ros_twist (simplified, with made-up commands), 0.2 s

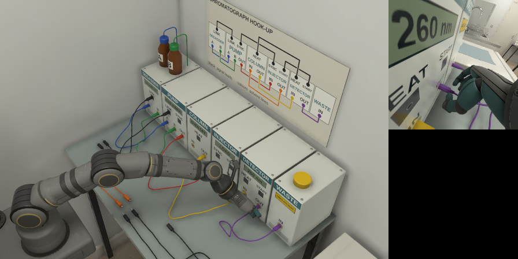R 639 -338 61, 48 -3 -88, -6 -100 0, 12, tips 14 22 91, 14 57 92, 6 37 59. Base. Camera 20 -854 1163, 44 59 -68, 79 -61 -1

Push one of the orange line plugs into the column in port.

twist: {linear: {x: 0.000, y: 0.000, z: 0.000}, angular: {x: 0.00, y: 0.00, z: 0.00}}
gripper: {position: 0.012}
thumb: {thumb_x: 0.000, thumb_y: 0.000, thumb_z: 0.000}
index: {index_x: 0.000, index_y: 0.000, index_z: 0.000}
middle: {middle_x: 0.000, middle_y: 0.000, middle_z: 0.005}
cmd_vel: {linear: {x: 0.000, y: 0.000}, angular: {z: 0.00}}
